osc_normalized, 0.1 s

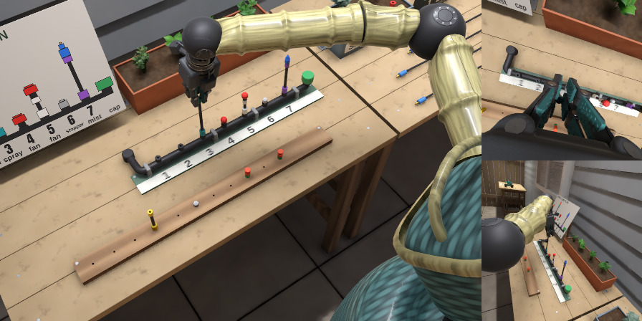R 810 72 199, 25 4 -97, 13 -99 0, 11. Camera -13 351 1159, 51 -25 -82, -44 -90 0

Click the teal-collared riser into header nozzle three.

[-0.003, 0.006, 0.018, 0.000, 0.000, 0.000, 0.99]
